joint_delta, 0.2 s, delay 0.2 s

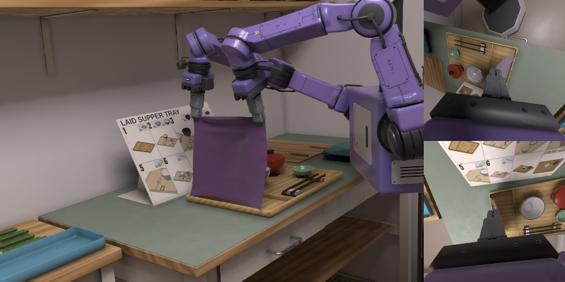R joints 115 16 91 58 -31 -138 -48, 597 -116 1081, 14 -11 -99, -61 -79 0, 2. L joints 169 -5 22 91 50 -100 12, 416 32 1080, -21 -26 -94, 58 74 -33, 2. Torso joints 631. Base. Camera 479 1436 1304, 5 -98 -20, -100 -4 -7

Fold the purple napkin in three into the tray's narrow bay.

R500501503502496499493499 L501505507503499506513501
